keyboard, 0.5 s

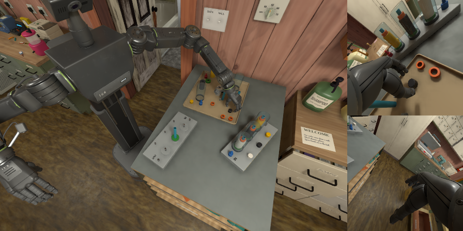R -402 477 111, 0 100 0, 75 0 -67, 81, tips 13 -10 103, 18 89 104, 3 90 105, -11 90 102, -24 88 86. L 316 748 577, 0 100 0, -74 0 67, 41, tips 12 -12 105, 20 -66 105, 5 -66 105, -8 -34 55, -18 -33 50. Base. Camera 1651, -3 81 58, 100 4 0

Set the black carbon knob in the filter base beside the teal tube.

L> f20 w2 x18 thumb 0 -10 0 index 0 8 0 middle 0 10 0
